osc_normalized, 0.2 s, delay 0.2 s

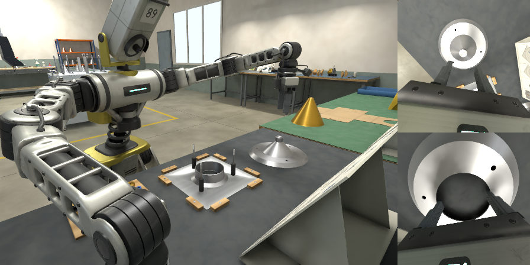R 584 -404 849, 0 0 -100, -84 -54 0, 101. L 523 362 1022, 0 0 -100, 58 -82 0, 53. Base. Camera 747 -508 1224, -55 76 -34, 81 58 -1

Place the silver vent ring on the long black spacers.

[-0.019, 0.022, 0.160, 0.000, 0.002, 0.014, -1.00, 0.000, 0.000, 0.000, 0.000, 0.000, 0.000, 0.05, 0.000, 0.000, 0.000]
